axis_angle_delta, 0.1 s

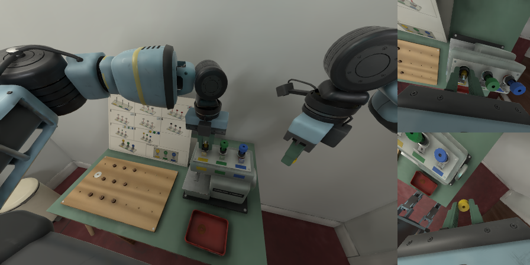R 449 -151 251, 0 -1 -100, 77 -63 0, 25. L 498 65 188, 0 0 -100, 0 -100 0, 21. Base. Head 13 41. Camera 204 19 504, 73 17 -66, 23 -97 0

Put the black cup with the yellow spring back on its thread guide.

right position: 0.0 0.0 0.0; gripper: 1.9
left gripper: 3.6
base: 0.0 0.0 0.0
head: -0.1 0.0
